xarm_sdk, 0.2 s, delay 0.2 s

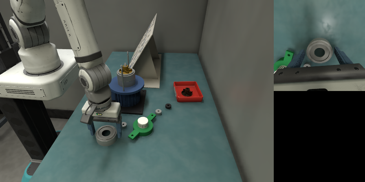R 399 -235 29, 0 -1 -100, -100 -1 0, 85. Base. Camera 581 -628 491, -14 81 -57, 99 15 -3
arm.set_servo_cartesian([399.4, -235.4, 29.1, 180.0, -0.3, -89.5])
arm.set_gripper_position(659)
base.move(0.0, 0.0, 0.0)

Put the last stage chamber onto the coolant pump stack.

arm.set_servo_cartesian([398.9, -235.2, 25.4, 180.2, -0.1, -89.5])
base.move(0.1, 0.0, 0.0)
